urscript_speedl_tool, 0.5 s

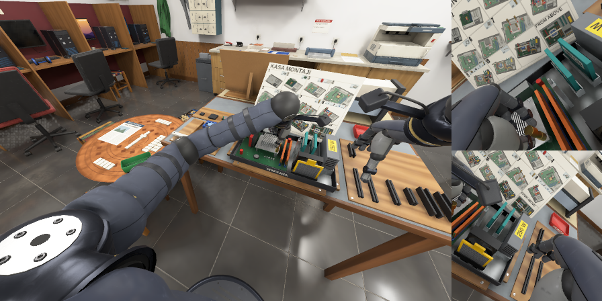R 332 266 255, 0 100 0, 44 0 90, 96, tips 15 -12 123, 21 106 124, 4 106 125, -13 107 122, -28 104 102. L 207 372 447, 0 100 0, -41 1 -91, 0, tips 9 -36 125, 22 -57 125, 6 -45 70, -10 -41 62, -22 -41 56. Base. Camera 1262, 0 68 73, 100 0 0

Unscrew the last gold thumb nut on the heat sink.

speedl(in_tool([0.000, 0.000, 0.000, 0.00, 0.00, 0.00]), a=5) # right
rq_move(0) # right
set_thumb([0.000, 0.000, 0.000]) # right
set_index([0.000, 0.000, 0.000]) # right
set_middle([0.000, 0.000, 0.000]) # right
set_ring([0.000, 0.000, 0.000]) # right
set_little([0.000, 0.000, 0.000]) # right
speedl(in_tool([0.000, 0.000, 0.000, 0.00, 0.00, 0.00]), a=5) # left
rq_move(255) # left
set_thumb([0.002, 0.011, 0.000]) # left
set_index([-0.007, -0.013, 0.004]) # left
set_middle([0.000, 0.000, 0.000]) # left
set_ring([0.000, 0.000, 0.000]) # left
set_little([0.000, 0.000, 0.000]) # left
set_base([0.000, 0.000, 0.000])
